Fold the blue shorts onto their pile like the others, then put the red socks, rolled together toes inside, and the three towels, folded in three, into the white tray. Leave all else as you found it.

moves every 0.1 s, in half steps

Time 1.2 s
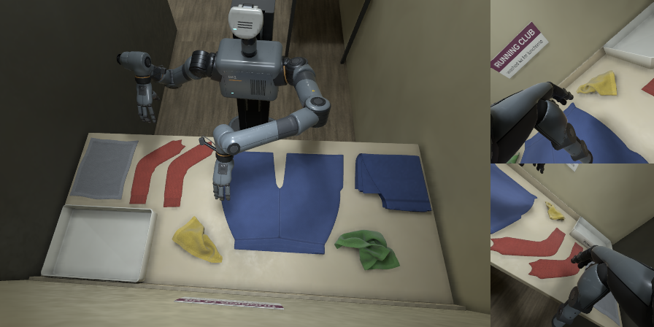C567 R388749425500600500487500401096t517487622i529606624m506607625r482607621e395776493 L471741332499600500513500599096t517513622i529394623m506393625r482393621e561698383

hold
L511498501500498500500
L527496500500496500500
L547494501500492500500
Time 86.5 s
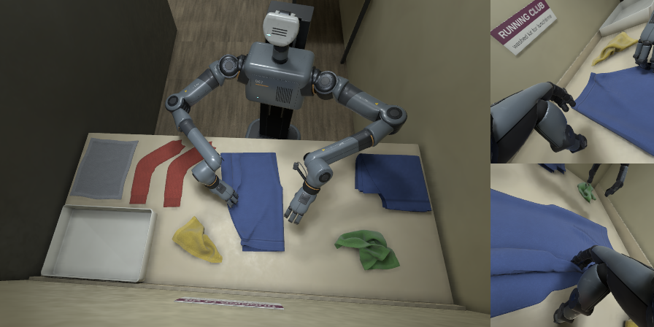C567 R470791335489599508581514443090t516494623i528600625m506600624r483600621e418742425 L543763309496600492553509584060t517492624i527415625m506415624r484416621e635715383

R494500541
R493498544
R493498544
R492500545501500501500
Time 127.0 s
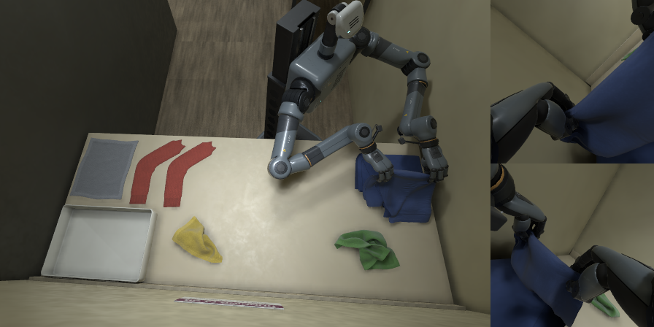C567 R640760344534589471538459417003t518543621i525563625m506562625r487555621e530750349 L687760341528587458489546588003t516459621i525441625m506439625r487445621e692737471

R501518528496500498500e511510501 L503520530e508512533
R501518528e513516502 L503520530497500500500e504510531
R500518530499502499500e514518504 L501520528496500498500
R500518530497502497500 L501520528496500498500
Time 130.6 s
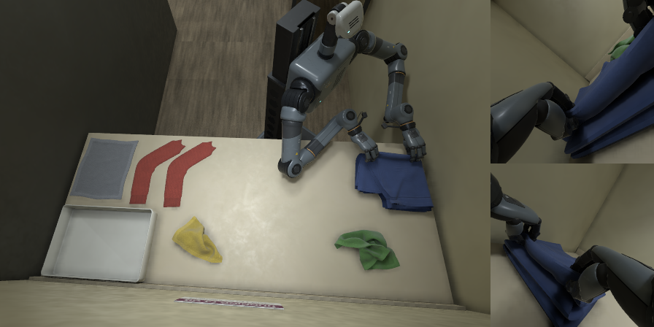C567 R643784376538583460533447422003t518543621i525563625m506562625r487555621e545775362 L691783373529578445493559580003t516459621i525441625m506439625r487444622e689759508

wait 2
Rt503522489i498480492m500489495r500502500 Lt504475488i499518493m500510496r500501500
Rt500504498i499493497m500499498r499509500 Lt502494497i500504497m500500498r499493500
Rt499484502i501506499m500508499r499512500 Lt501514501i501491499m500491499r499486500
Rt499478502i501510499m500511499r499515500 Lt501520502i501487500m500488500r499489499
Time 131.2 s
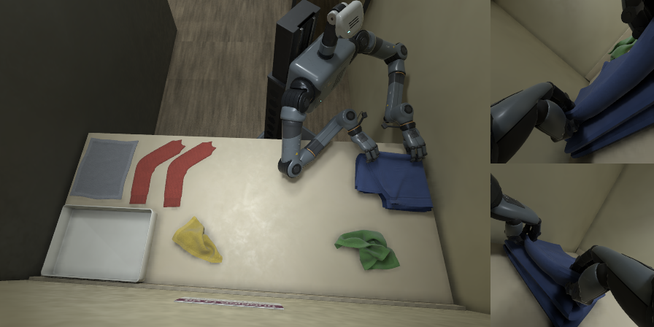C567 R643784376538583460534447422014t518535622i525566624m506566624r486564621e545775362 L691784373529578445493559580014t517465622i525436624m506434624r486434622e689759508

R499500501t499477502i501511500m500511500r499510500 Lt500522502i501486501m500489500r499491499
Rt499487501i501506500m500505500r499506500 Lt500512501i501492500m500495500r499494499
Rt500496500 Lt500508501i500498500
Rt500501500i500499500 Lt500507501
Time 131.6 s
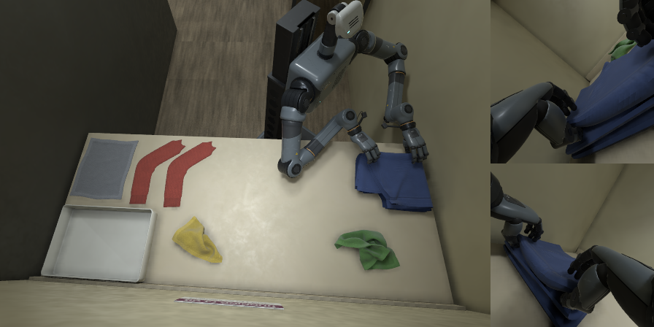C567 R643784376538583460534447422038t517519623i526573624m506574624r485573621e545775362 L691783373529578445493559580035t517478623i526426625m506426624r485427621e689758508

hold
Lt500507501
hold
Lt500507501
hold
Lt500507501
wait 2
R500492508i500501500r500501500 L499498511t500508500
R499482514501500501500t500499500m500501500r500502500e509518513 L496488520499498501500t500509500i500499500m500499500r500499500
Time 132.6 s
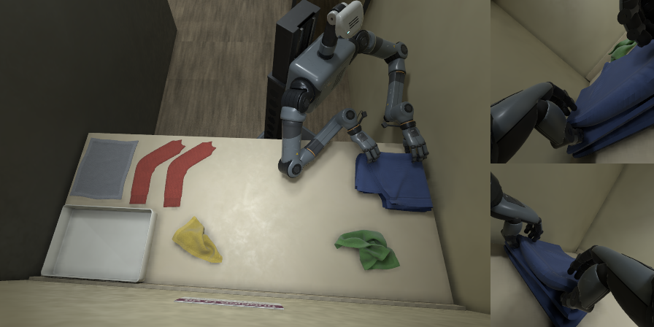C567 R643783377538583460534447422037t517520623i526573624m506574624r485573621e546776362 L691783374529578445493559580037t517480624i526427625m506426624r485427621e689758508

R501466510504498504500e512524522 L490468519501496504500t500508500
R501452499507498507500i500501500e516524523 L485450513505494506500t500501500r500499500
R505448485508498509500e521524527 L483442505507492507500t500496500
R507450472508498512500t500498500i500502500m500501500r500501500e525528531 L482440500508490509500t500496500r500499500
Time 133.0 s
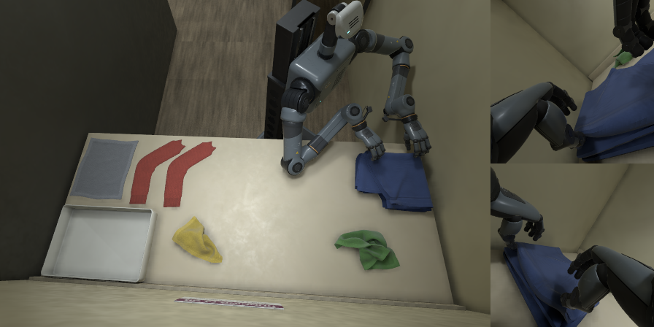C567 R643774377534587465537453420039t517519623i526574624m506575624r485575621e549781367 L688774377528581448487557581043t517485624i526426625m506425624r485426621e692751510

R503456462508498512500e521528535 L477442502511488512500t500497500i500499500m500499500
R501460456509496510500t500497500i500503500m500503500r500503500e517526536 L472446501511486512500i500498500m500498500r500498500
R503516506500500500500t500498500m500502500e497500497 L513522496497504497500
Ri500501500
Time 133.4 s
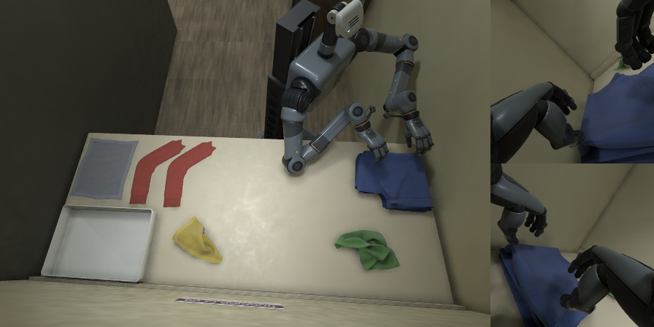C567 R644771374531589466539456419044t517516623i526577624m506577624r485577621e551783369 L687770378527583452482554583043t517483624i526424625m506424624r485424621e694745507

hold
hold
R496500496500500500500 L497502497
L499502496
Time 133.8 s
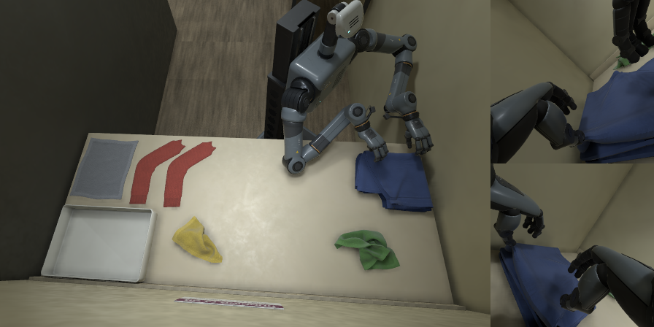C567 R643771374531589466539456419044t517516623i526577624m506577624r485578621e551783369 L687769377527583451483555582043t517483624i526424625m506423624r485424621e693747508

R497498497 L499498496
R497488497e500486500 L497488497e500490500
R500472497e500470500 L499474499e499474501
R500458500e503458500 L500458500e500460500
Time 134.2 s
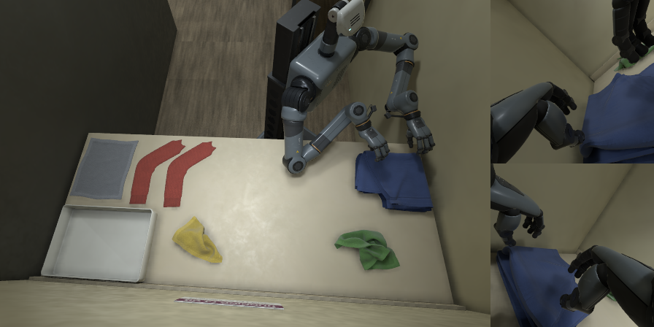C567 R643767373531589466539456419044t517516623i526577624m506577624r485578621e551780369 L686766377527583451483554582043t517483624i526424625m506423624r485424621e693744508

R500448503e507458499 L501448501e501454499
R501450501e508458500 L500450503e501454501
R500458500e503460500 L501458501e500458503
R500464500e499462501 L500464500e500462500
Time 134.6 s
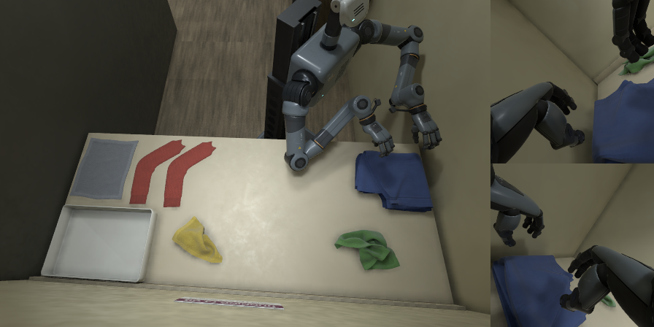C567 R643756374531589466539456419044t517516623i526577624m506577624r485578621e552771369 L687754377527583451483554582043t517483624i526424625m506423624r485424621e694734508

R500464500e499462501 L500462500e500462500
R500462500e499460501 L500462500e500462500
R500460500e500458500 L500460500e500460500
R500466500e496458501 L500466500e499464501
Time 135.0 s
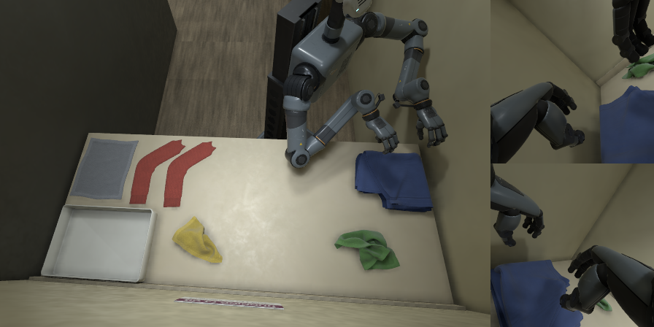C567 R643747374531589466539456419044t517516623i526577624m506577624r485578621e552762369 L687746377527583451483555582043t517483624i526424625m506423624r485424621e694725508

R500478500e490466501 L500478500e497472500
hold
hold
hold
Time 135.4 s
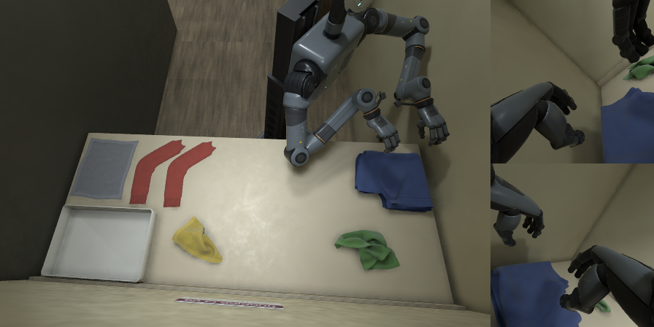C567 R643746374531589466539456419044t517516623i526577624m506577624r485578621e551758369 L687744377527583451483554582043t517483624i526424625m506423624r485424621e693722508

hold
hold
hold
R499502496
R499510487498498504500
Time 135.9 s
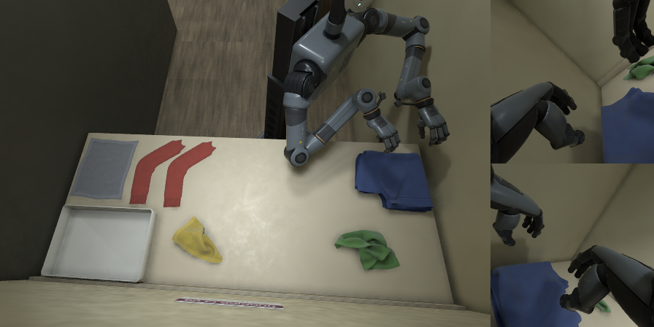C567 R643746373531589466539456419044t517516623i526577624m506577624r485578621e550758369 L687744377527583451483555582043t517483624i526424625m506423624r485424621e693722508

R499518474498498507500e478484482
R498524462498498507500e469476474
R496528450497498508500e460470471
R490534441497496511500e451464469
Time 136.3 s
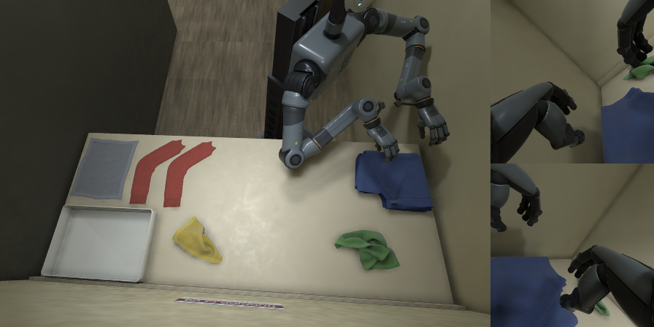C567 R643751365526590465543457421044t517516623i526577624m506577624r485578621e544753364 L687744377527583451483554582043t517483624i526424625m506423624r485424621e693722508

R484538431499496511500e444454467
R477538421501498513500e438444467
R468536413502498514500e437434468
R461532409502498514500e434426471
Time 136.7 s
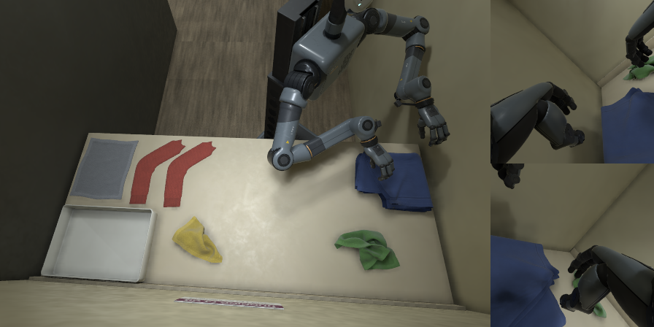C567 R636760346517593466550463422044t517516623i526577624m506577624r485578621e531741357 L687744377527583451483554582043t517483624i526424625m506423624r485424621e693722508

R454524404502500511500e433416477
R447514402504502510500e437408484
R443506404505504509500e442404490
R438498408508506509500e448400496
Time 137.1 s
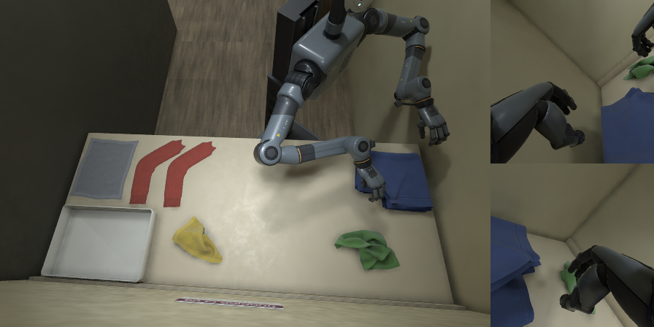C567 R623763325509595470551469419045t517516623i526577624m506577624r485578621e517721354 L687744377527583451483554582043t517483624i526424625m506423624r485424621e693722508

R430496410512510511500e455398503
R422498417517514509500e463398507
R422492425518514508500e469404517
R427482434518516505500e475408520
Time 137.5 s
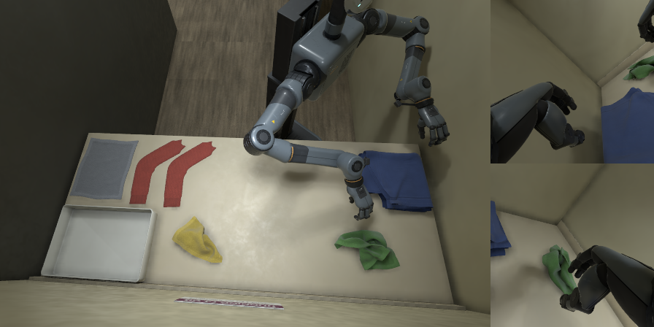C567 R606762307501598482544483412045t517516623i526577624m506577624r485578621e508700356 L687744377527583451483554582043t517483624i526424625m506423624r485424621e693722508

R436472441515516502500
R449466452511514498500
R457466461509512498500
R468466470506512497500
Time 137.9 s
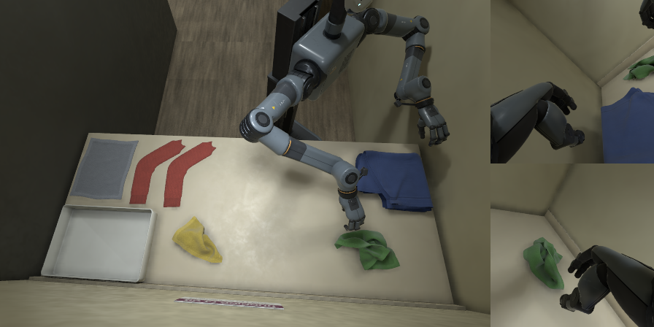C567 R595754298501600490534490407045t517516623i526577624m506577624r485578621e506683360 L687744377527583451483554582043t517483624i526424625m506423624r485424621e693722508

R477470478504510496500
R485478484
R492488491501502499500
hold
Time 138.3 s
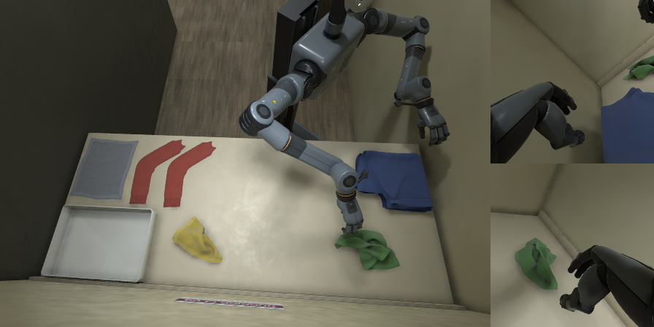C567 R592750295503600492531492405045t517516623i526577624m506577624r485578621e506676363 L687744377527583451483554582043t517483624i526424625m506423624r485424621e693722508

hold
R500500500
hold
R500502500500502500500t500501500r500499500
R500512492500504500500i500499500m500499500 L494498500501498501500
R504524480500508500500r500498500 L490496498504494504500
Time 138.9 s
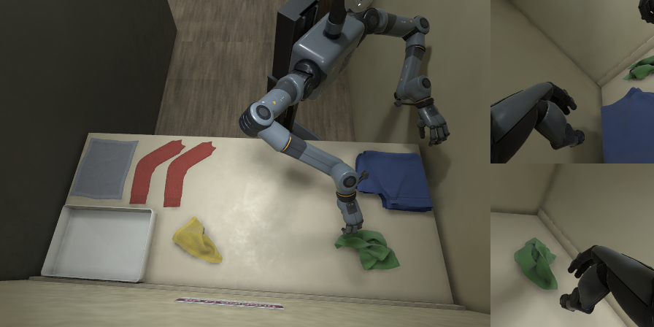C567 R592751294502600492529492405044t517517623i526577624m506577624r485577621e506678362 L686744377527583451483554582043t517483624i526424625m506423624r485424621e693722508

R506540465503514500500t500504500i500498500 L483496493508492509500
R508552455503518500500t500502500m500498500 L475494490508490512500
R508558452503520500500t500505500i500497500 L468492491509486513500
R508560455503522500500t500501500i500498500r500498499 L462492494511484515500
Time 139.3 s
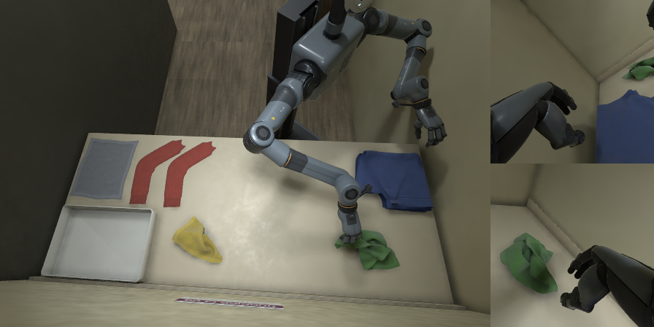C567 R593762286501600494517494402039t517520623i526575624m506575624r485576621e509698355 L681743376524588458472547583043t517483624i526424625m506423624r485424621e694721502

R508560461504526502500t500503500 L455492495512484516500
R507560466504526502500t501508499i500496500m500497500r500498500 L448492493515484516500
R507556475503520500500t500501500i500499500m500499500 L441492491515482516500e498494429
R504552483501514499500t500497500m500499500 L437492492515478514500
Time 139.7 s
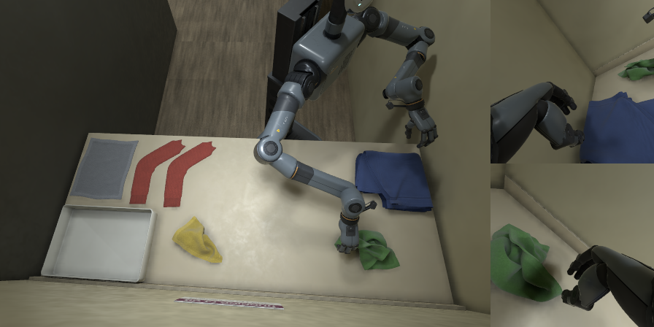C567 R595775279500600498499498400031t517525623i526571624m506573624r485574621e517713351 L670742375517594470456534583043t517483624i526424625m506423624r485424621e694721489

R502544490500510500500 L432494494515478511500
R503538494500506500500i500501500 L429494496515478511500
R503532494500504500500 L428494495515478511500
R502528496500504500500 L431496495514480509500
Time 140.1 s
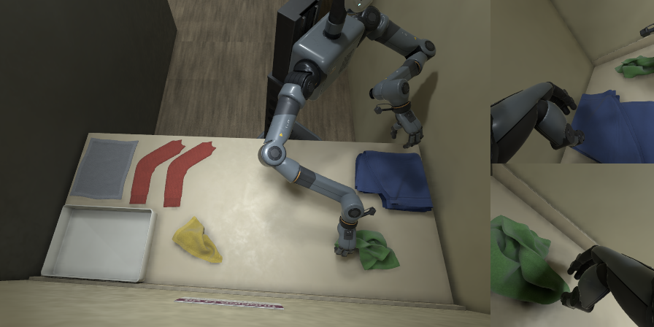C567 R595784277500600499494499400036t517520623i526573625m506573624r485573621e521720351 L654741374512598483440521577043t517483624i526424625m506423624r485423621e689722470

R501520499 L444498497511484506500
R500512500500502500500 L459498499507490505500
L479498500
hold
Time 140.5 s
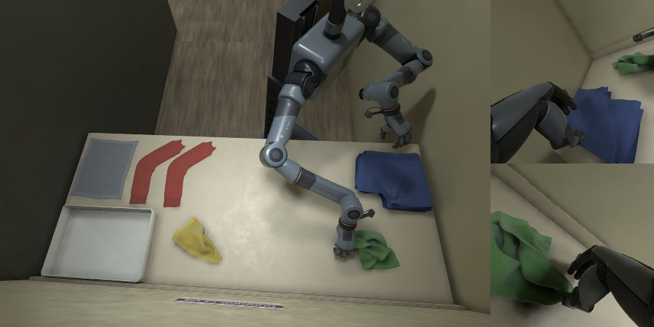C567 R596787276500600499492499400036t517520623i526573625m506573624r485573621e522722351 L645741374510599490433514573043t517483624i526424625m506423624r485423621e684723461

L501500501500500500500
hold
L500500500
hold
R497500500
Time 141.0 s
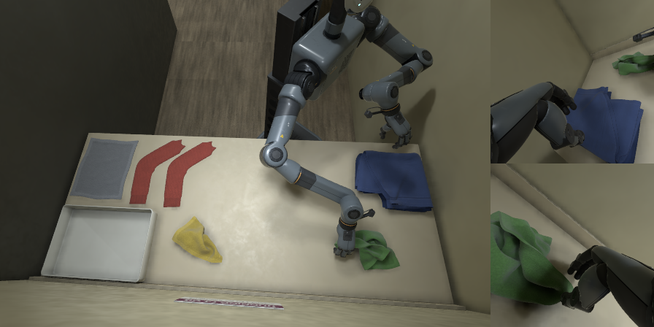C567 R596787276500600499492499400036t517520623i526573625m506573624r485573621e522721351 L645740374510599490433514573043t517483624i526424625m506423624r485423621e684723461

hold
hold
hold
R500506500
R500516500
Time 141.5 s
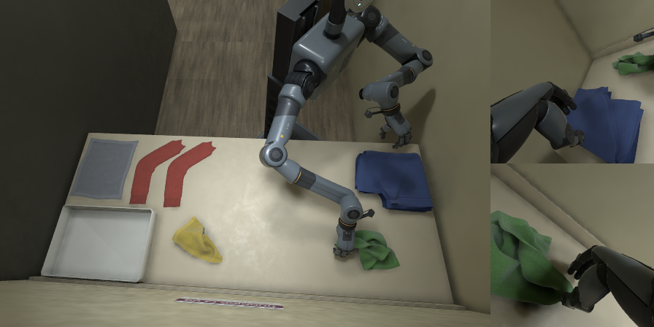C567 R595788276500600499492499400036t517520623i526573625m506573624r485573621e522722351 L645740374510599490433514573043t517483624i526424625m506423624r485423621e684723461

R500524500
R500526500
R501520501
R500512500
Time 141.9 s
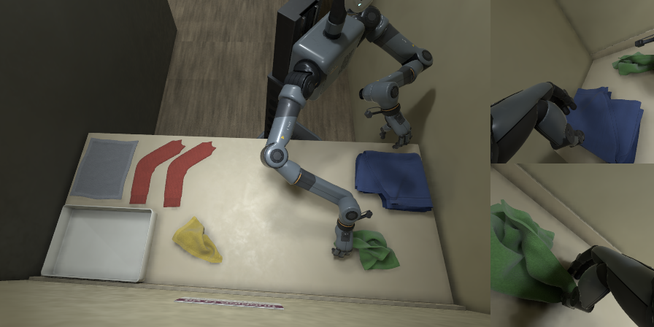C567 R595793276500600499492499400036t517520623i526573625m506573624r485573621e523724352 L645740374510599490433514573043t517483624i526424625m506423624r485423621e684723461

hold
R499502501
R501504501
R500504500
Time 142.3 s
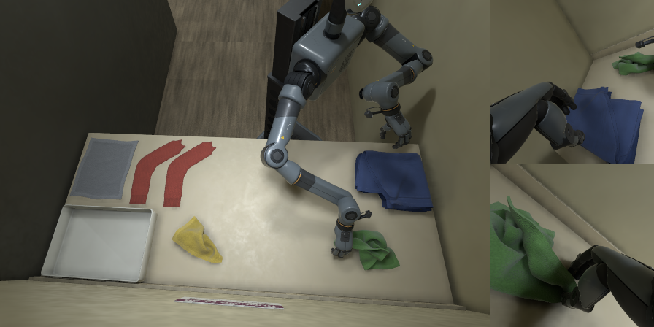C567 R595794276500600499492499400036t517520623i526573625m506573624r485573621e523725352 L645740374510599490433514573043t517483624i526424625m506423624r485423621e684723461

R500506500
Rt500500501
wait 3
R500508500
hold
hold
Rt500504499i500499500r500496500
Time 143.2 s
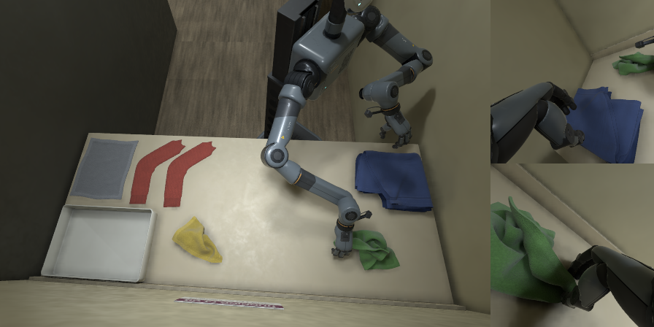C567 R595794276500600499492499400036t517521624i526573625m506573624r485573621e523725352 L645740374510599490433514573043t517483624i526424625m506423624r485423621e684723461

R499506501t501510498i500496499m500498499r500494500
Rt502520495i499490498m500495499
R499506499500500500500t503530490i499484496m500491498
Rt503530488i499483495m500490497r500498500
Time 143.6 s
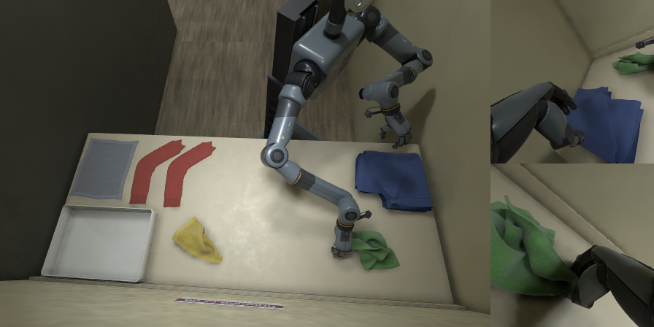C567 R595794277500600499492499400017t518534621i525566623m506570624r486568621e523725352 L645740374510599490433514573043t517483624i526424625m506423624r485423621e684723461

R500504500i499487496m500491498r500497500
R500502500501500499500t502515493i499488496m500493498r500495500
R500504500t502513495i499488497m500494499
Rt502514494i499486496m500493499r500496500
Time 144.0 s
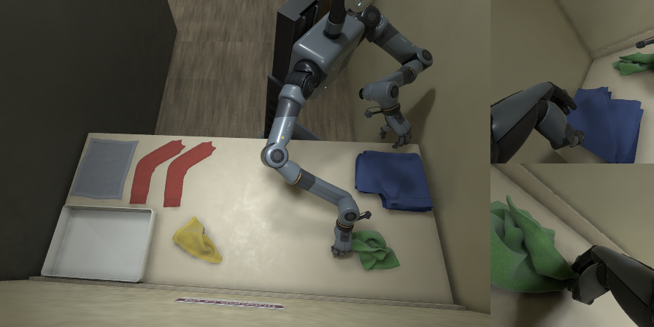C567 R595795276501600500492500400000t518547617i525561623m506563622r486563621e523725352 L645740374510599490433514573043t517483624i526424625m506423624r485423621e684723461

R500506500501500501500r500496500
Rt503517492i499484495m500492498
R501508501503500500500r500497500
Rt503519490i499482493m500492497
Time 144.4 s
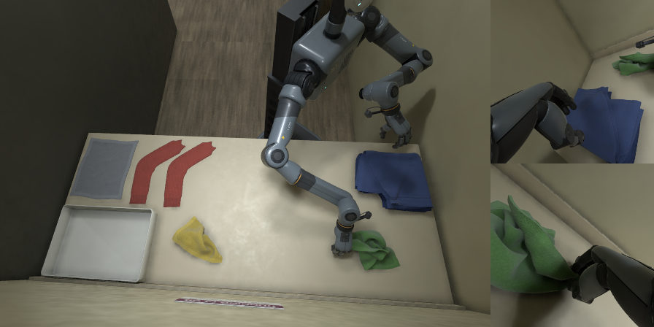C567 R595794276500600500492500400000t518547619i525561624m506561623r486559621e524725352 L645740374510599490433514573043t517483624i526424625m506423624r485423621e684723461

Rt503520490i498481493m500491497r500497500
R500508500503500500500
Rt504521489
R500508503i498480492m500490496
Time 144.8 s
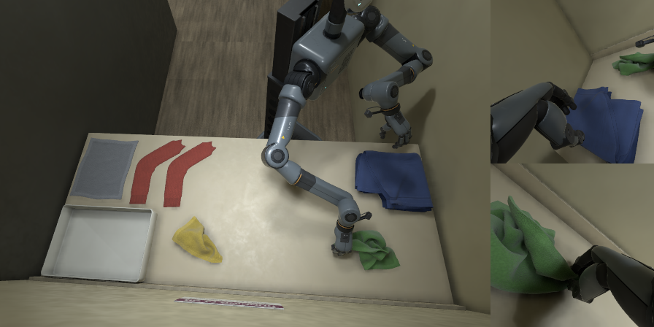C567 R595794276500600501492501400000t517547619i525560624m506560624r487557621e524725352 L645740374510599490433514573043t517483624i526424625m506423624r485423621e684723461

Rt504522488r500498500
hold
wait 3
R501500499e501512504
Re502532511
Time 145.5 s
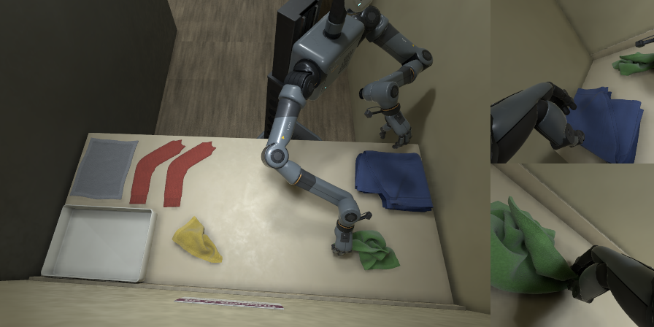C567 R595794276500600501492501400000t517547619i525560624m506559624r487556622e524726352 L645740374510599490433514573043t517483624i526424625m506423624r485423621e684723461

Rm500490496e505546517
R500502500t504523488e507552523
Re511554525
R499502499r500499499e516554526
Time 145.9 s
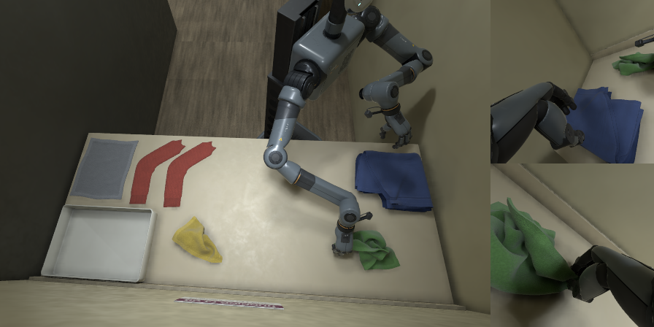C567 R596794276500600502492502400000t517547619i525561624m506559624r487556622e525736356 L645740374510599490433514573043t517483624i526424625m506423624r485423621e684723461

Ri498479491e518554526
R499498499m500489495e519544524
R500488500t504523487r500499500e512524513
R504472502e506502500
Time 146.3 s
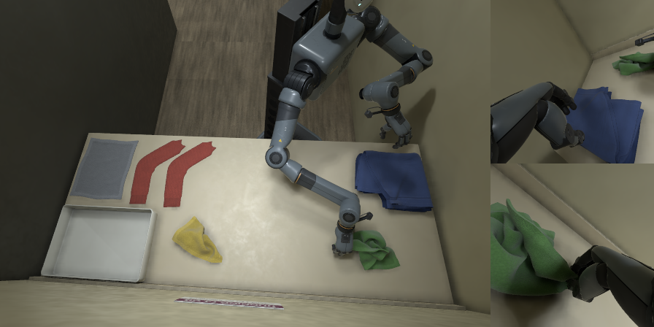C567 R596793276500600502492502400000t517547619i525561624m506559624r487555621e529745361 L645740374510599490433514573043t517483624i526424625m506423624r485423621e684723461

R510450502e503490492
R514434501e505484488
R515430502e507480483
R515430502
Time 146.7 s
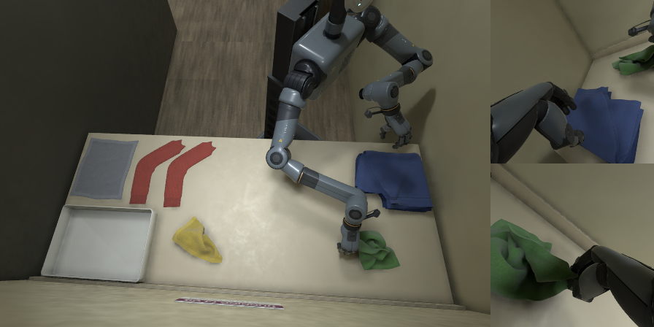C567 R598781276500600502492502400000t517547619i525561624m506559624r487554621e530742358 L645740374510599490433514573043t517483624i526424625m506423624r485423621e684723461

R514430504497496500500
R511430506493490498500
R511428509492488500500
R512430511492488500500
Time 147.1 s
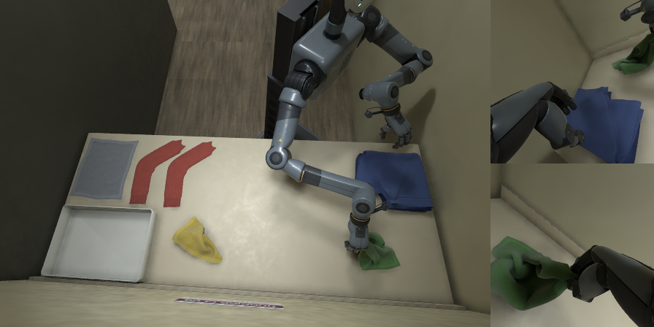C567 R601765277501600498498498400000t517547619i525561624m506559624r487554621e529738356 L645740374510599490433514573043t517483624i526424625m506423624r485423621e684723461

R514430512490486498500
R512432513492486500500
R512430516492488500500
R513430518490488498500e492476491
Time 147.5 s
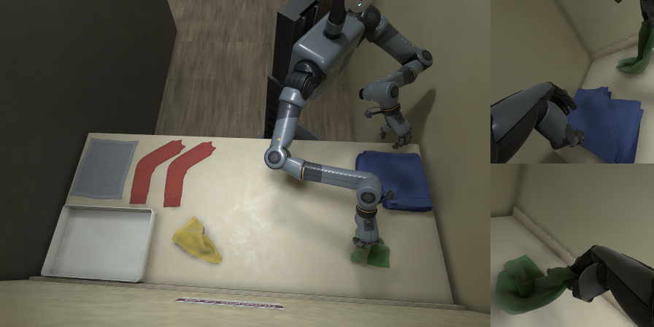C567 R604750280502600491508491401000t517547619i525561624m506559624r487554621e528735354 L645740374510599490433514573043t517483624i526424625m506423624r485423621e684723461

R512432519490486498500
R510432520492486500500
R510432523492486500500
R511434525492486500500
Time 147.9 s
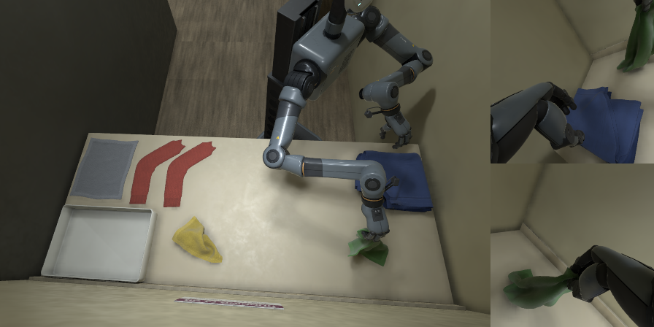C567 R607735284504599484518483403000t518547619i525561624m506558624r487554621e526730353 L645740374510599490433514573043t517483624i526424625m506423624r485423621e684723461

R510436526490486498500
R507434529490486498500
R505434533490484498500
R505436536489482497500
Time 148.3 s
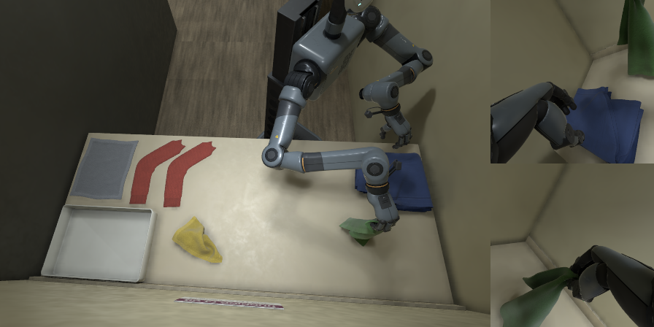C567 R609720290507597477528476407000t518547619i525561624m506558624r487554621e525727352 L645740374510599490433514573043t517483624i526424625m506423624r485423621e684723461

R504440540490480495500
R503444543492478494500e481492503
R503448548492478494500
R504450553492478494500
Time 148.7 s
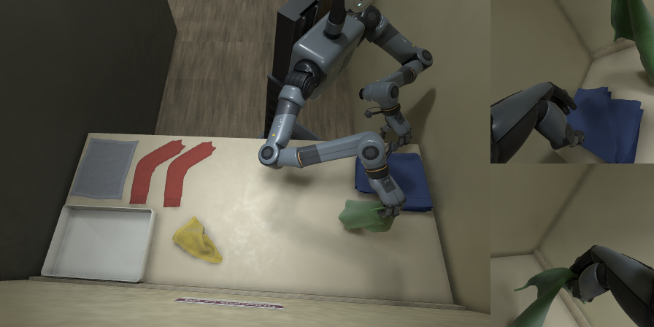C567 R610708299515595472541468415000t518547619i525561624m506558624r487554621e522725352 L645740374510599490433514573043t517483624i526424625m506423624r485423621e684723461

R506452554492478494500
R504456555492480494500
R506460557492482494500
R504462558493482495500
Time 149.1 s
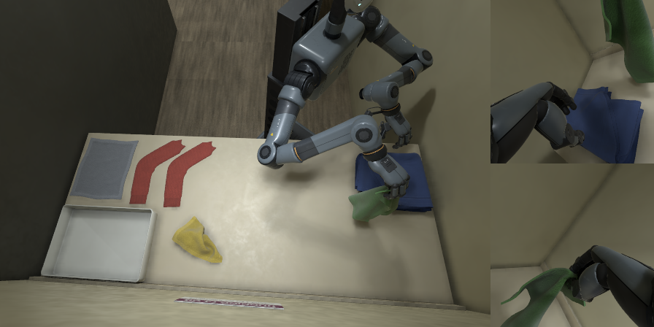C567 R612698311524592468552460424000t518547619i525561624m506558624r487554621e521726353 L645740374510599490433514573043t517483624i526424625m506423624r485423621e684723461

R504462561493480495500
R505464563493480495500
R505466563493482495500
R505470560493484495500i498478491
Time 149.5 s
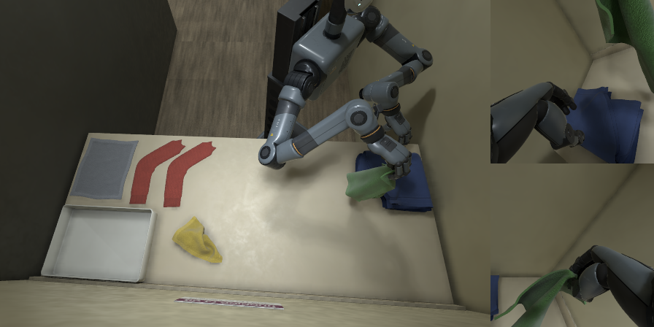C567 R613690324532589467561454435000t518547619i525561624m506558624r487554621e522726353 L645740374510599490433514573043t517483624i526424625m506423624r485423621e684723461

R505478547494486497500
R503486533497490497500
R501494516
R501498504
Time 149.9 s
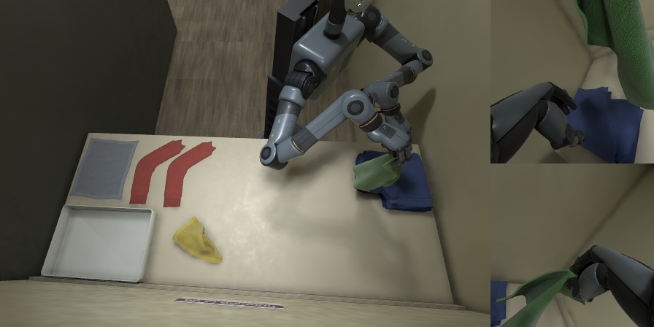C567 R614687332536587467564451441000t518547619i525561625m506558624r487554621e523726352 L645740374510599490433514573043t517483624i526424625m506423624r485423621e684723461

hold
hold
hold
hold
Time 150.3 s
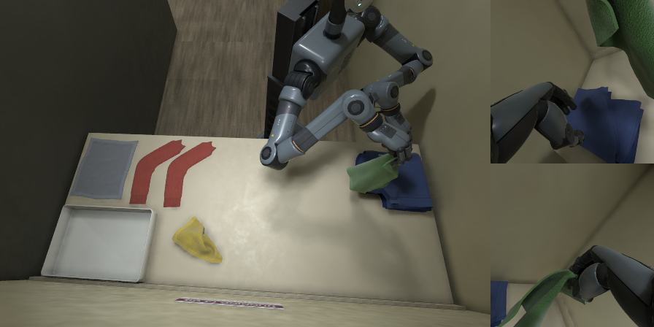C567 R614686332536587467564451441000t518547619i525561625m506558624r487554621e524726352 L645740374510599490433514573043t517483624i526424625m506423624r485423621e684723461

hold
R501500501
hold
hold
